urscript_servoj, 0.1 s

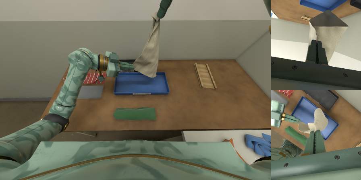R joints 108 24 -63 86 143 -134 -115, 517 -87 429, 20 22 -96, 76 -65 1, 2. L joints 34 20 -23 116 93 -84 -8, 476 21 225, 26 -87 -41, 96 26 7, 2. Torso joints 324. Base. Head 0 58. Camera 140 0 546, 53 0 -85, 0 -100 0
servoj([1.8921, 0.4188, -1.0984, 1.5047, 2.4919, -2.3312, -2.0150]) # right
rq_move(250) # right
servoj([0.5901, 0.3486, -0.4063, 2.0287, 1.6310, -1.4745, -0.1358]) # left
rq_move(251) # left
set_torso([0.324])
set_base([0.000, 0.000, 0.0000])
set_head([0.0017, 1.0120])

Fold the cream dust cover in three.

servoj([1.9401, 0.4321, -1.1722, 1.5391, 2.4882, -2.3015, -1.8586]) # right
rq_move(252) # right
servoj([0.6423, 0.3960, -0.4286, 2.0556, 1.6595, -1.5366, -0.0612]) # left
rq_move(255) # left
set_head([0.0032, 1.0116])
